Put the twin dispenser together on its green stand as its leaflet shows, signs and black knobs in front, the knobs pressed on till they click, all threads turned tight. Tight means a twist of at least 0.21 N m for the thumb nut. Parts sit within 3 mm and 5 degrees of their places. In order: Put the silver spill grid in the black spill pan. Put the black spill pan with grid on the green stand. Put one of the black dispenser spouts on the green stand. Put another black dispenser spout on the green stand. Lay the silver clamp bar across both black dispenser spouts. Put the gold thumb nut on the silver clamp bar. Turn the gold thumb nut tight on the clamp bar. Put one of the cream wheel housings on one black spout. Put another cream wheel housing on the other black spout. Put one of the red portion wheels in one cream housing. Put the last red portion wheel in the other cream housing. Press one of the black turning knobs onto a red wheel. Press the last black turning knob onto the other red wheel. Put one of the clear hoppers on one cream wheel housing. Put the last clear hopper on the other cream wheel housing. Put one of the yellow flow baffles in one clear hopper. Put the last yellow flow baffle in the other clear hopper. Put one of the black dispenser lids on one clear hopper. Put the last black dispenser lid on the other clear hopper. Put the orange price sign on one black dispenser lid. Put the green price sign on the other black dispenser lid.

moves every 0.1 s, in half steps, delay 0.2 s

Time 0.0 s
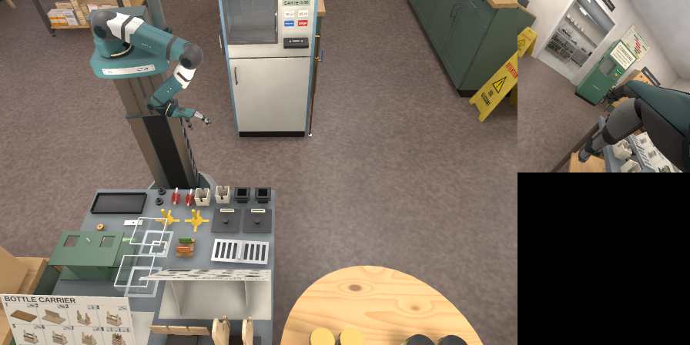C550 R409783562547588492584452475096t515488623i523605624m506606625e419686555

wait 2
Ri501500500
Ri502500500m501500500
Rm502500500
Rm502500500
hold
Ri501500500
hold
Rt500501500i500499500m500499500
R496496483500508500500t500504501i500493501m500495500
R496494475502510501500t500506501
Rt500506501m500495500
Rm500499500
Rt500507501i500497500m500497500
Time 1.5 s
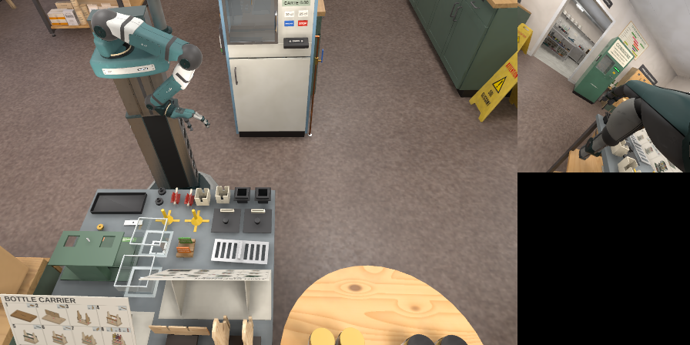C550 R409782559547588490583453471094t515492624i524599625m506602625e418685552

Rt499500500i500499500
R498500499500500500500t500499500i500501500
hold
hold
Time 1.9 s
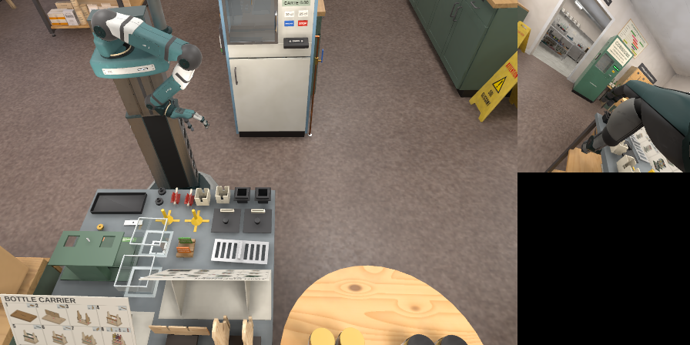C550 R409782558546588490583453470085t515498625i524596625m506599625e418685551

hold
hold
R500504500
R500514500e500514500
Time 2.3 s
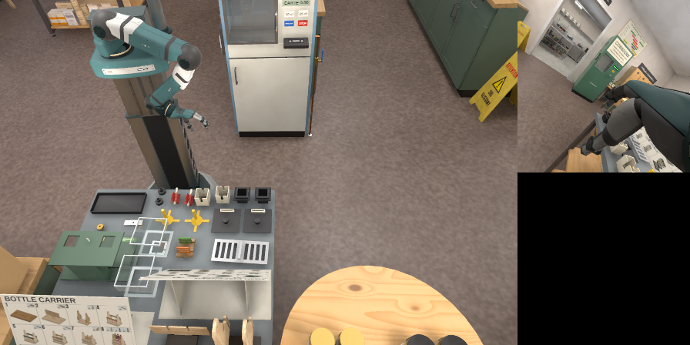C550 R409782558546588490583453470088t515495625i524599625m506599625e418685551

R500524500e500524500
R500532500e501534498
R500540500e500540500
R498550499e497550500
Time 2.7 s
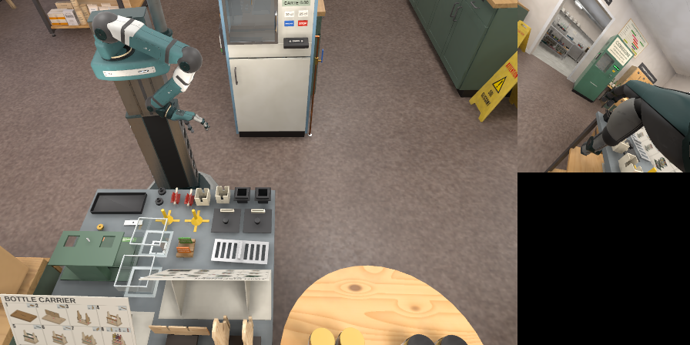C550 R409786558546588490583453470088t515495625i524599625m506599625e418688551

R498552499e497550500
R500546500e500546500
R500544500e500544500
R500542500e500542500
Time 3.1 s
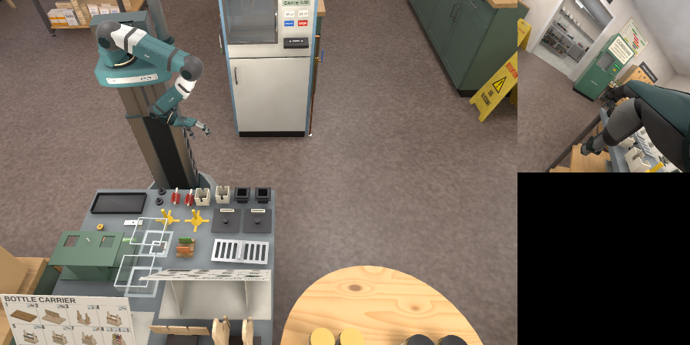C550 R409796558546588490583453470088t515495625i524599625m506599625e418697551

R500542500e500542500
R500544500e500544500
R500542500e500542500
R500540500e500540500
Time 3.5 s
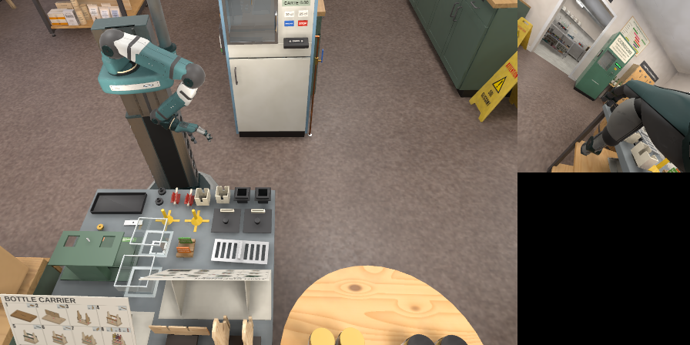C550 R409804558546588490583453470088t515495625i524599625m506599625e418706551

R500538500e500540500
R498542499e500544500
R498546499e500546500
R500544500e500544500
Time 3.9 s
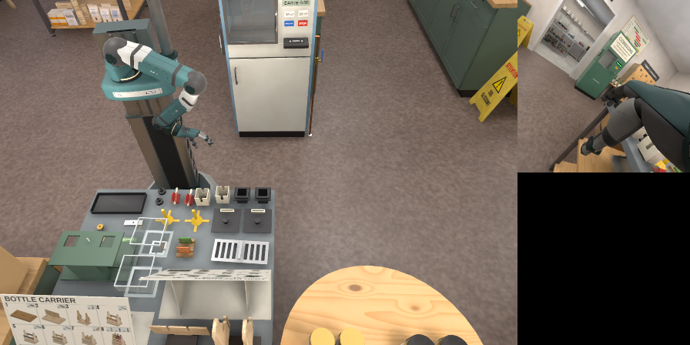C550 R409813558546588490583453470088t515495625i524599625m506599625e418715551

R500542500e500542500
R500540500e500540500
R500538500e500540500
R500542500e500544500
